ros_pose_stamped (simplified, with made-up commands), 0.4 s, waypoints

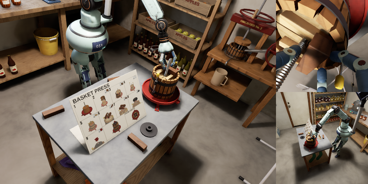R 677 75 972, 49 -4 -87, -2 100 -6, 46, tips 0 -49 146, 21 12 148, -18 10 147. Base. Camera 1146 -897 1634, -42 62 -66, 74 66 15
pose: {position: {x: 0.6766, y: 0.0754, z: 0.9723}, orientation: {x: -0.016, y: 0.967, z: -0.026, w: 0.254}}
gripper: {position: 0.0464}
thumb: {thumb_x: 0.0000, thumb_y: -0.0486, thumb_z: 0.1465}
index: {index_x: 0.0208, index_y: 0.0120, index_z: 0.1475}
middle: {middle_x: -0.0182, middle_y: 0.0104, middle_z: 0.1467}
base: {forward: 0.0000, left: 0.0000, turn_left: 0.000}

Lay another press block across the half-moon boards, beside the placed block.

pose: {position: {x: 0.6594, y: 0.0672, z: 1.0146}, orientation: {x: -0.015, y: 0.967, z: -0.027, w: 0.254}}
gripper: {position: 0.0453}
thumb: {thumb_x: 0.0000, thumb_y: -0.0484, thumb_z: 0.1465}
index: {index_x: 0.0185, index_y: 0.0105, index_z: 0.1470}
middle: {middle_x: -0.0178, middle_y: 0.0098, middle_z: 0.1465}
base: {forward: 0.0001, left: -0.0003, turn_left: 0.001}
